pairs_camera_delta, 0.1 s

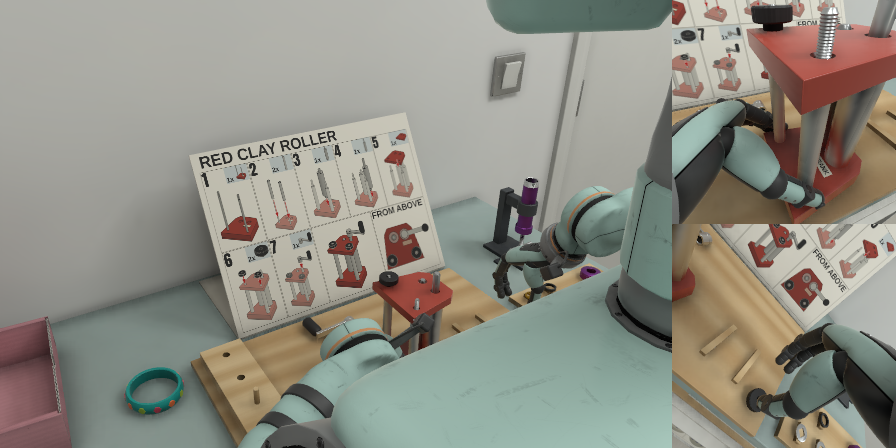R 279 116 917, 0 88 47, -52 -40 75, 38, tips 12 14 104, 18 64 105, 3 64 105. L 89 190 860, 59 49 64, 51 39 -77, 76, tips 15 5 104, 19 -82 107, 5 -85 107. Base. Camera 614, 0 -88 -48

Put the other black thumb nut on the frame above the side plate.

R: position x=+13 y=+9 z=+8 rotation rx=+0.5 ry=+0.8 rz=+0.2 grip=+1 thumb thumb_x=+0 thumb_y=+0 thumb_z=+0 index index_x=+0 index_y=+0 index_z=+0 | L: position x=-1 y=+3 z=+2 rotation rx=+0.6 ry=-0.9 rz=+0.9 grip=-15 thumb thumb_x=-8 thumb_y=-45 thumb_z=-5 index index_x=-1 index_y=+19 index_z=+2 middle middle_x=+0 middle_y=+17 middle_z=+0 | base forward=+0 left=+0 turn_left=+0.0
